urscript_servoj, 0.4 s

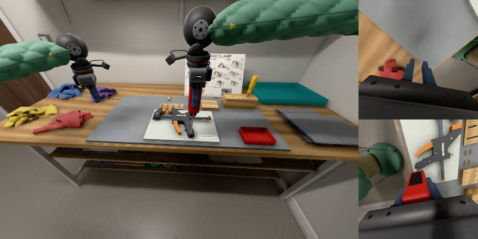R joints 123 35 -98 125 -63 84 -4, 534 -27 215, 1 -1 -100, 100 1 1, 42. L joints 114 73 -99 119 -78 98 -14, 624 420 156, 0 0 -100, -87 -50 0, 21. Torso joints 484. Base. Head 3 38. Camera 146 8 435, 78 4 -63, 5 -100 0
servoj([2.1485, 0.6129, -1.7183, 2.1894, -1.0918, 1.4711, -0.0618]) # right
rq_move(158) # right
servoj([1.9826, 1.2742, -1.7240, 2.0779, -1.3587, 1.7189, -0.2368]) # left
rq_move(207) # left
set_torso([0.484])
set_base([0.000, 0.000, 0.0000])
set_head([0.0549, 0.6719])

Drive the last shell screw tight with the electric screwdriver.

servoj([2.1392, 0.6127, -1.7229, 2.1915, -1.0998, 1.4661, -0.0613]) # right
rq_move(180) # right
servoj([1.9817, 1.2730, -1.7245, 2.0761, -1.3589, 1.7186, -0.2376]) # left
set_base([0.000, 0.000, -0.0001])
